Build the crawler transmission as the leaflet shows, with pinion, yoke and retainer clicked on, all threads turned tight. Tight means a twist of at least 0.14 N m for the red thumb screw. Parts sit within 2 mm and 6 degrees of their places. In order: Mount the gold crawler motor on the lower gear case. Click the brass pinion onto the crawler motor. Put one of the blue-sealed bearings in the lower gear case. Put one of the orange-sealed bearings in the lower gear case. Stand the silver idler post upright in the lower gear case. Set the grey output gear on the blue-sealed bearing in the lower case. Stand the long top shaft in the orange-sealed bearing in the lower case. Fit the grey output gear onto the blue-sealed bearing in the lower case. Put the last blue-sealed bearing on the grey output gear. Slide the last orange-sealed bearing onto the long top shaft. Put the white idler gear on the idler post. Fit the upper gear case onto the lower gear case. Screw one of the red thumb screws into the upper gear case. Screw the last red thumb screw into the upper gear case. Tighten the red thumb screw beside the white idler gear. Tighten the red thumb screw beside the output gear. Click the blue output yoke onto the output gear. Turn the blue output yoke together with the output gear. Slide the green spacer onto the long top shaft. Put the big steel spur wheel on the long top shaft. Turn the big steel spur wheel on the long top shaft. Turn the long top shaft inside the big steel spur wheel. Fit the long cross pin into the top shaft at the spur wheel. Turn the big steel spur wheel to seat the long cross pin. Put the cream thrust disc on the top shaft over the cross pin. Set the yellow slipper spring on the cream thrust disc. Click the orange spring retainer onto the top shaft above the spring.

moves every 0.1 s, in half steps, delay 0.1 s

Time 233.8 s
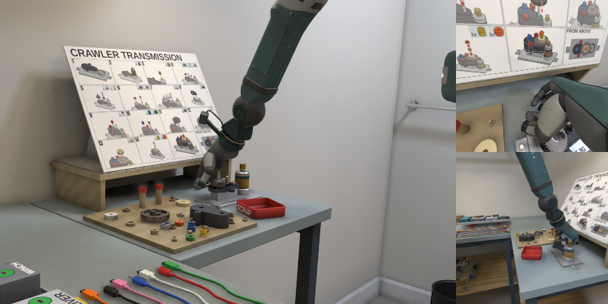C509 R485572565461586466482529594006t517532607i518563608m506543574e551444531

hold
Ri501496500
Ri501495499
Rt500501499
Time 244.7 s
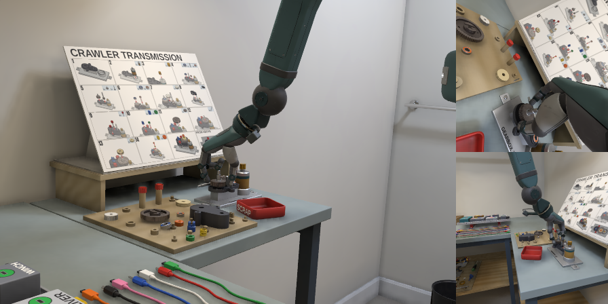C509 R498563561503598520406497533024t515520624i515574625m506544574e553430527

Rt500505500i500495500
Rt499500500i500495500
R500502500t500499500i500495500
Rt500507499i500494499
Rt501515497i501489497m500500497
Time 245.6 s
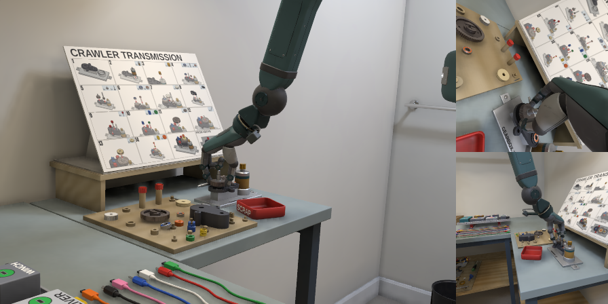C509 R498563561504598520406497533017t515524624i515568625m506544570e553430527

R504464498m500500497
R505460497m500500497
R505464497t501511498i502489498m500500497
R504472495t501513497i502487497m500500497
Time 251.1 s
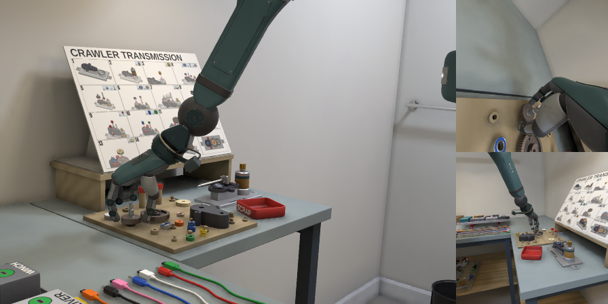C509 R458570502494598519401496488025t515519624i516575626m507544566e536444493

R500476500m500500506
R500464500m500500505
R501460502
R501464502
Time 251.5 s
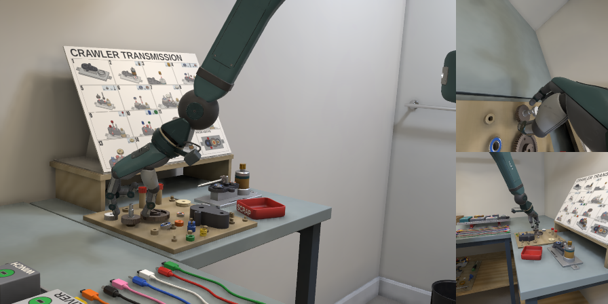C509 R458565502494598519401496488025t515519624i515575626m507543573e537439493

R500472500m500500501
R500486500
hold
hold
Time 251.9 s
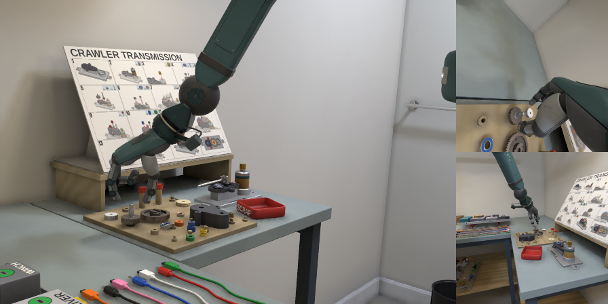C509 R458560502494598519401496488025t515519624i515575626m507543574e538436493

hold
Rt500497501i500504501
Rt500488501i500515501
Rt500477500i500524499
Rt500474498i500525497
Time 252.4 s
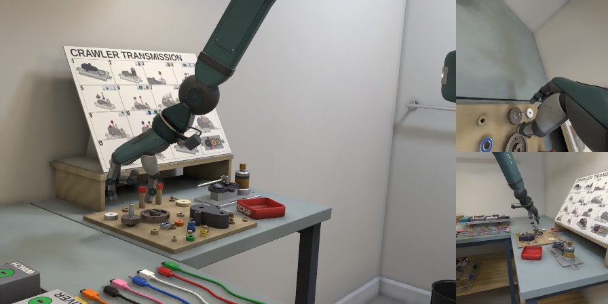C509 R458560502494598519401496488044t515508626i515589627m507544574e538436493

Rt500480497
hold
Rt500496499
hold
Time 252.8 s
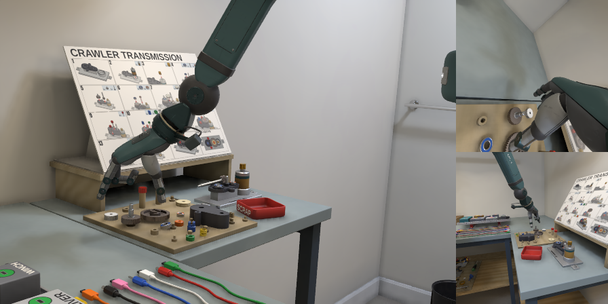C509 R458560502494598519401496488072t515488623i515605624m507544574e538436493

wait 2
R507494510497504499500t500511502i500491502
R514490522495510498500t500516500i500483498
R521486534492518498500t500515498i500484497
R526482545487522498500t500511493i500488489
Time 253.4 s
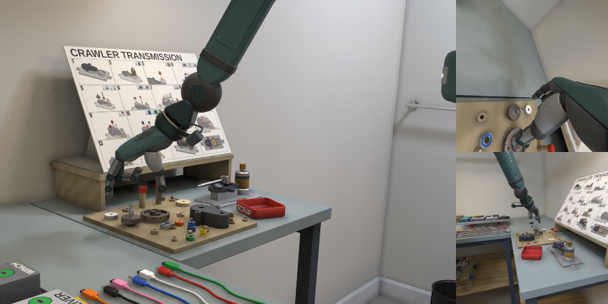C509 R461559505496599516400497495049t515502623i515589623m507544574e539433495

R530480552486526496500t501512486i501488484
R534482555485530497500t501510485i501489487
R535486556485530497500t501512489i501490493
R536488558485530497500t501512495i501491499
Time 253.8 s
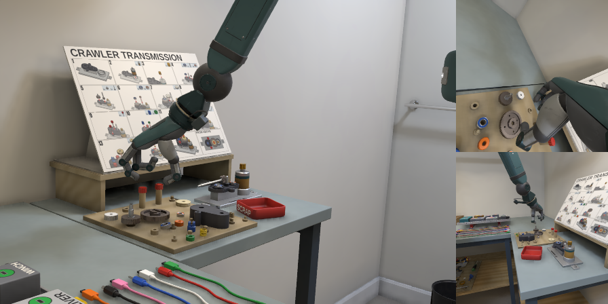C509 R467555516500600506401499515028t516516608i516574608m507544574e542428501

R536492558485532497500i502488500
R537494557485532497500t501509499i501490500
R537496560486532499500t501506500i501495500
R537498560486532499500t501505500i500497500
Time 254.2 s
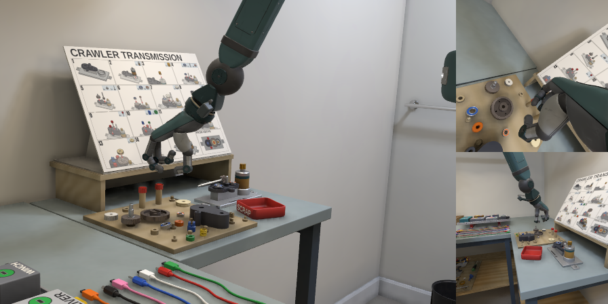C509 R475553527502600495407504537010t517528606i518563608m507544574e546425507

R537500560486532499500t500499500
R537500557486532499500t500498499i501495498m500500498
R538500559486532499500t500502500i500499500m499500500
R538500559487532500500i500501500
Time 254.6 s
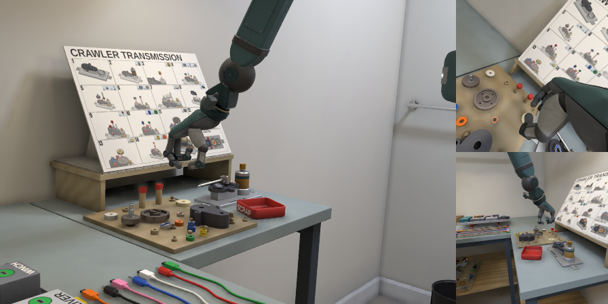C509 R483554537500599484418509557008t518529606i518559607m506543573e549423514

R537500560487534500500t500501500i500501501m500500501
R537502557487534500500t500503498i500497498m500500499
R537504557486534499500t500501500i500501500m500500501
R537506557487532500500m500500501
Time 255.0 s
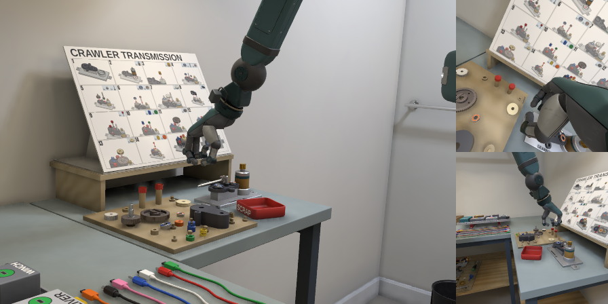C509 R490554549495597475434515574004t518532606i518559607m506543573e553423521

R537508557488532499500t500500501m500500501
R539512556488534499500
R539516556488534502500
R536518555489532501500
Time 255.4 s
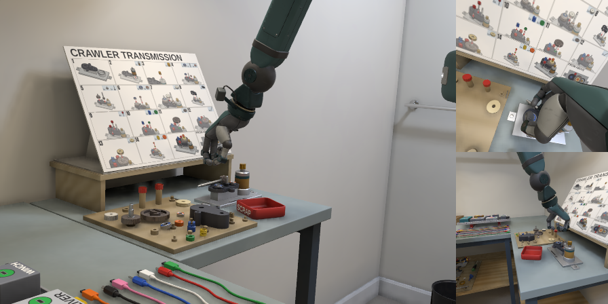C509 R497556559488594469454522586005t518532607i518562607m506543575e556425527

R534518550489528501500
R530518543491526500500
R522514533494520501500
R516508525496514502500
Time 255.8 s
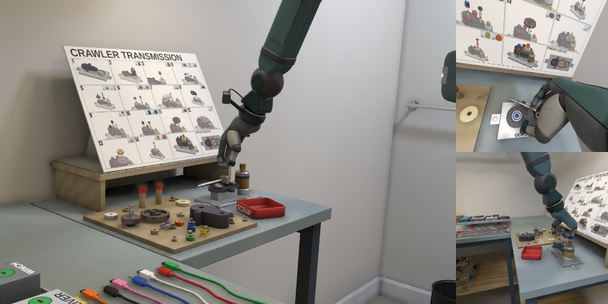C509 R503559568481592466470528591005t518532607i518562608m506543575e558427533

R510506515498508501500
R507504510
R505502504500502500500
hold
